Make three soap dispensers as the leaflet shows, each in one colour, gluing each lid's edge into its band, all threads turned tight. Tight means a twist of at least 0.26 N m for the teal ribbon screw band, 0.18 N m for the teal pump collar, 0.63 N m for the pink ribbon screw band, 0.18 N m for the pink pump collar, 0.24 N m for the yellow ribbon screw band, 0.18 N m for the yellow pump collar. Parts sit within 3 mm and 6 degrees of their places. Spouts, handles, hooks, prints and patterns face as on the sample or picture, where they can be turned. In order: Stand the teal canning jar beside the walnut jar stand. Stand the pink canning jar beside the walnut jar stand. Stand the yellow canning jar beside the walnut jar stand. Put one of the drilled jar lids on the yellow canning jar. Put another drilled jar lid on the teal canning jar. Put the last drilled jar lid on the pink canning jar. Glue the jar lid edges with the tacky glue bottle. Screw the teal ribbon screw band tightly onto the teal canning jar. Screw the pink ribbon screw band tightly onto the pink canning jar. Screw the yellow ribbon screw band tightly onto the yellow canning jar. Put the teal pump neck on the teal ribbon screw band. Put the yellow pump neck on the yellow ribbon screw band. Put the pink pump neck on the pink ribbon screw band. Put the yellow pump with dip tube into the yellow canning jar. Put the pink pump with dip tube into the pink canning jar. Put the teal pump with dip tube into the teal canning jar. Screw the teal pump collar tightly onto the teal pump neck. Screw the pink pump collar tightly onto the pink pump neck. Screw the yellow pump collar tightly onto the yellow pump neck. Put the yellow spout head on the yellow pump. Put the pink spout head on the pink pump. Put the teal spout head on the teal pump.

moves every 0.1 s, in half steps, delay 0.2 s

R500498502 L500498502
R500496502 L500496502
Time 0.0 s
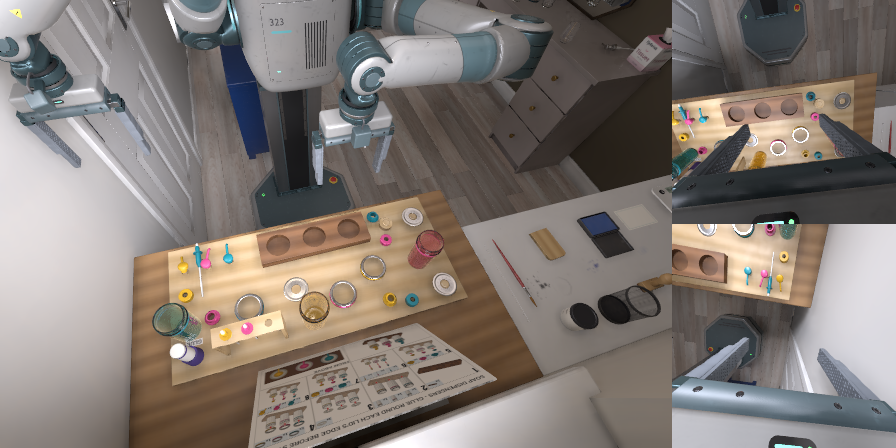C560 R383630362500600500404500470128e450518390 L511635361500600500595500530128e588577397

R500488502e502492496 L500488502e500492498
R500476502e502480496 L500476502e500480500
R500460504e502464496 L500460504e500464500
R500448504e502454496 L500448504e500454500
R500436504e506448498 L502436504e500444500
R500430502e506446500 L502432502e500442500
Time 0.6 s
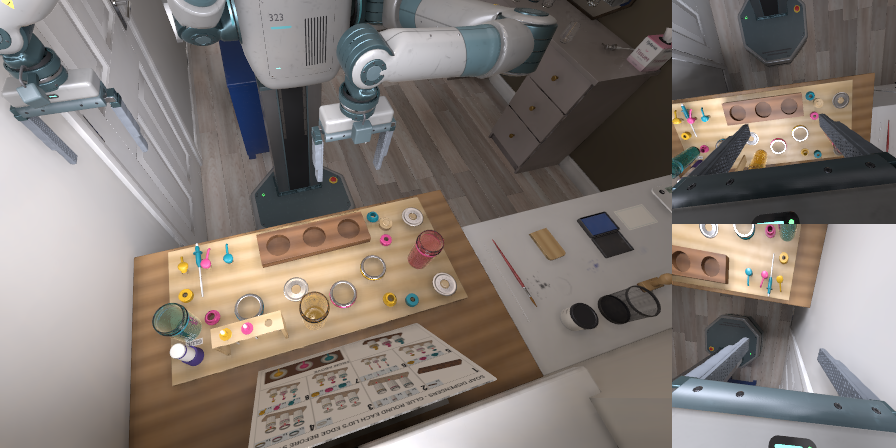C560 R382626362500600500404500470128e450515390 L511631361500600500595500530128e587574397

R502434502e506446498 L502434502e500442500
R502436502e504446498 L500436502e498444500
R500442502e502448496 L500442502e498446498
R500442502e502448496 L500442502e498448498
R500444504e500448494 L500446504e500448498
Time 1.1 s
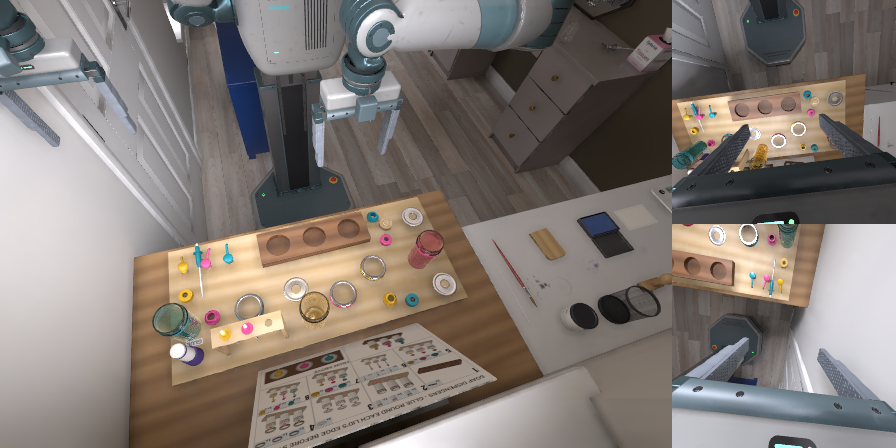C560 R383613362500600500404500470128e450504391 L511619361500600500595500530128e587563397

R500440504e502446496 L500440504e500444498
R500442504e502446496 L500442504e500446498
R500442502e502448496 L500440504e500446500
R500444502e502450494 L500444502e500450498
R500444502e502448494 L500444502e500448498
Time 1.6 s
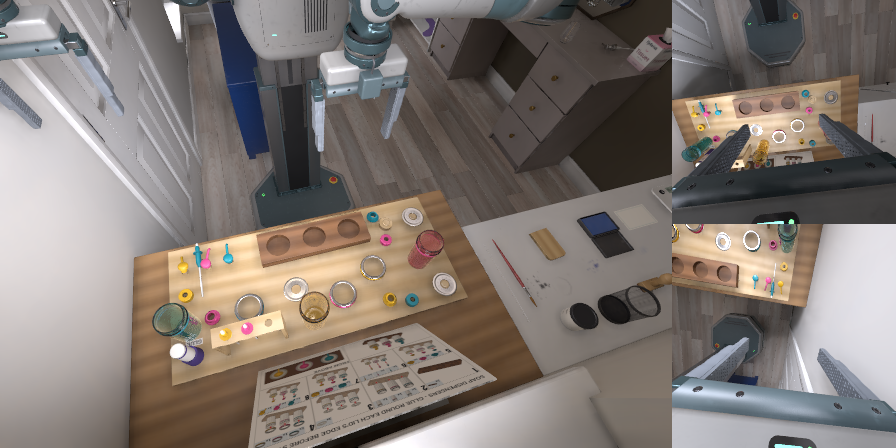C560 R383601362500600500404500470128e450492391 L511607361500600500595500530128e587551397

R500442502e502446494 L500442502e500446498
R500440504e502444496 L500440502e500444498
R500438504e502444496 L500438504e500444500
R500440504e502446496 L500440504e500444500
R500442504e502448496 L500442504e500446500
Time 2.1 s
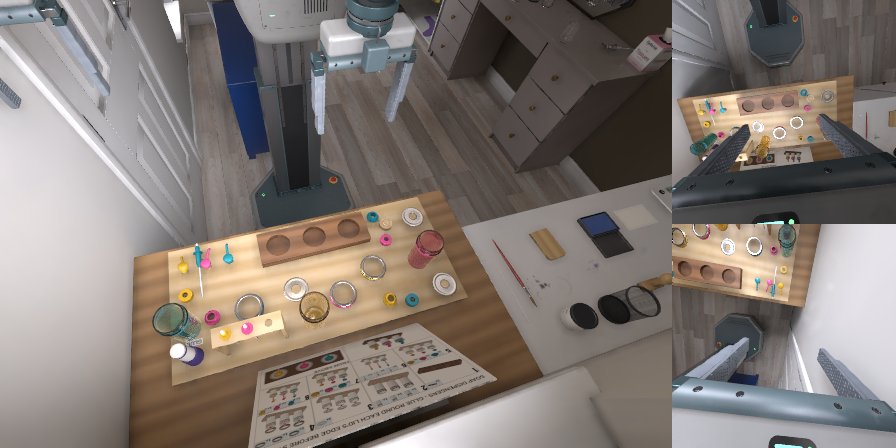C560 R383590362500600500404500470128e450481391 L511596361500600500595500530128e587540397

R500446502e502450494 L500446502e500450498
R502454502e499450492 L500454502e500454498
R502466502e499460490 L500466502e500464498
hold
L502490504
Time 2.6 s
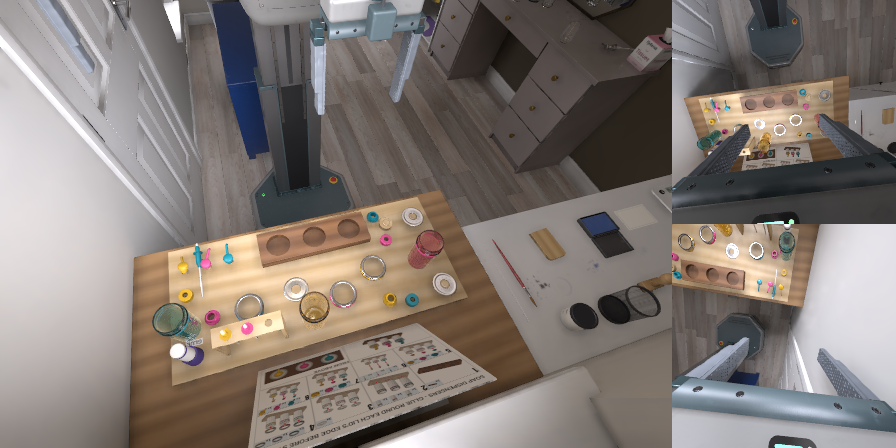C560 R383580362500600500405501470128e450470390 L511585361500600500595500530128e587529397

R496484502
hold
hold
hold
hold
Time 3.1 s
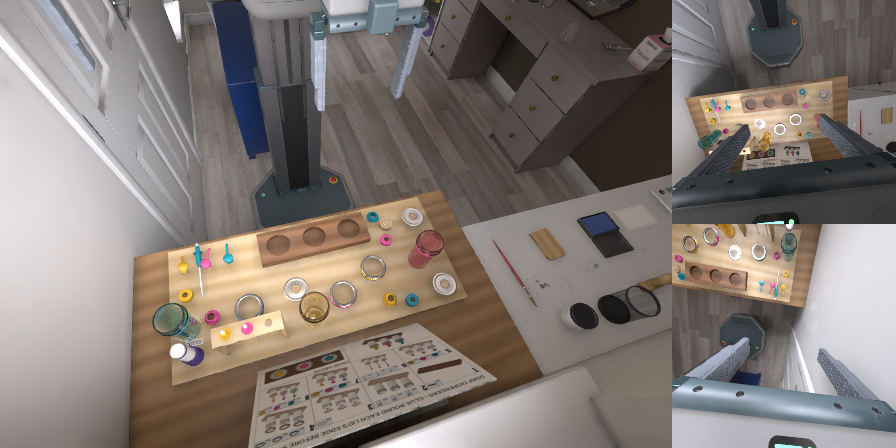C560 R383580362502600501404502470128e449466389 L511584361500600500595500530128e588526397

B503505498
B510515495
B518528491
B525538489
B530546487
B534552485
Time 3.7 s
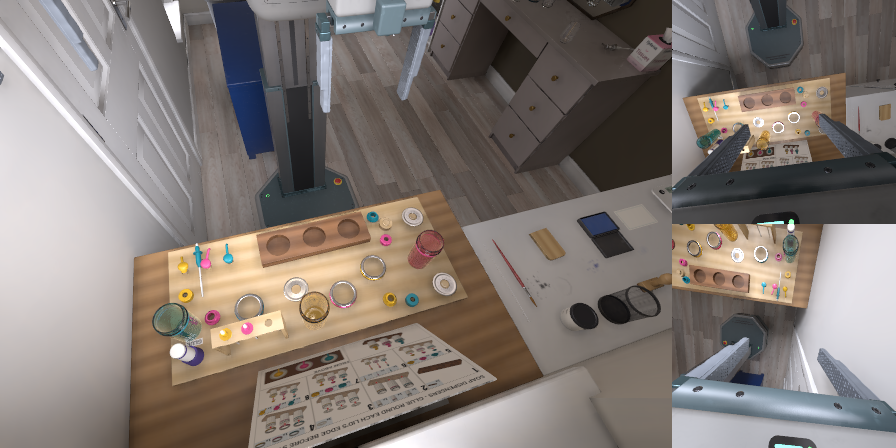C560 R387579361503600501404503472128e453466388 L515583358501600500596499528128e593526393

B536554484
B535552484
B532547485
B527540487
B521531490
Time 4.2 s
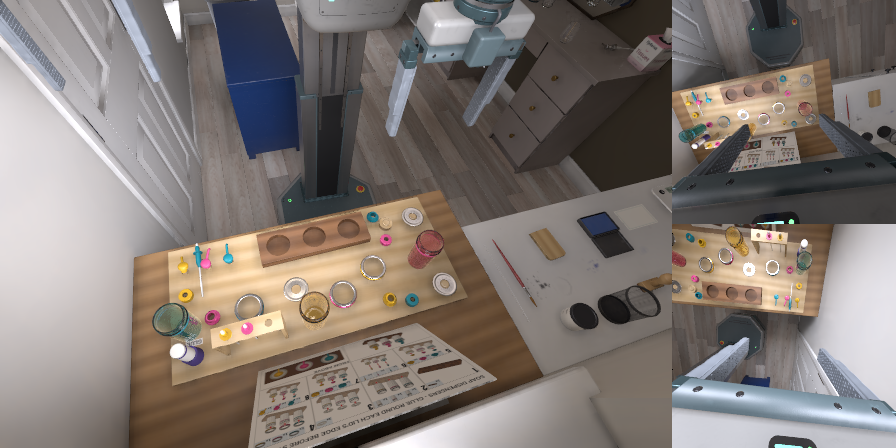C560 R414578356500600500403500477128e480467380 L543584345499600500597501523128e618526378

L494496506 B513521494
hold
hold
hold
hold
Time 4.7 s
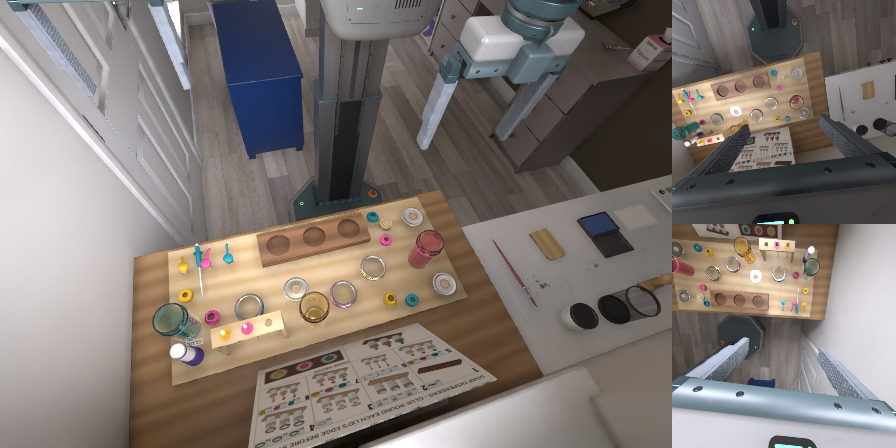C560 R425578353499600500402499480128e493466375 L553584340499600500598501520128e631526368

hold
hold
hold
hold
hold
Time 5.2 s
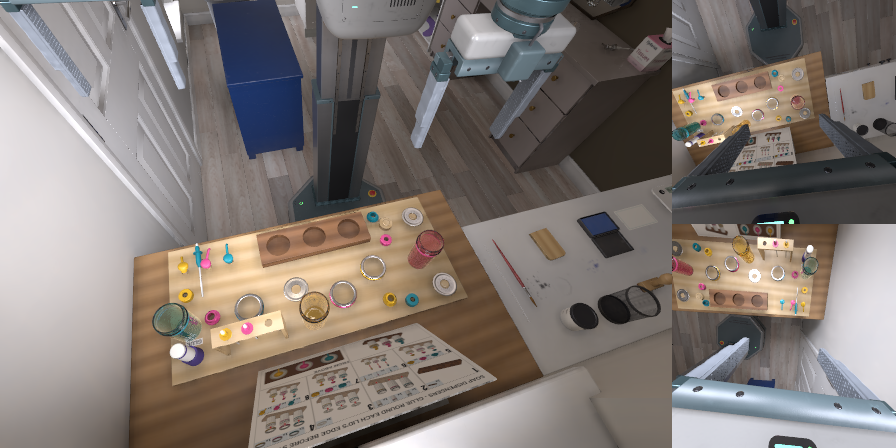C560 R423578353500600500402500480128e492467375 L551584340500600500598500520128e630526368

hold
hold
hold
hold
hold
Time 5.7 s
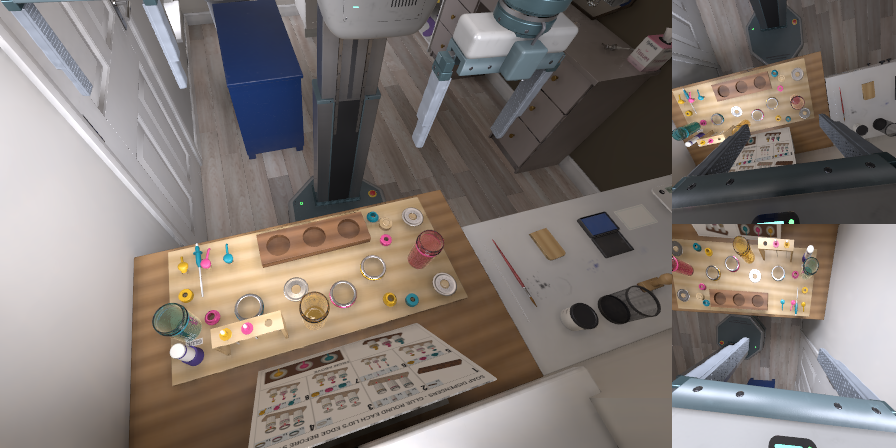C560 R423578354500600500402500480128e493466375 L551584340500600500598500520128e631526368

hold
L496498506500498502500
L490500510502496506500
L480504517506494510500
L473508523508492514500e506512500
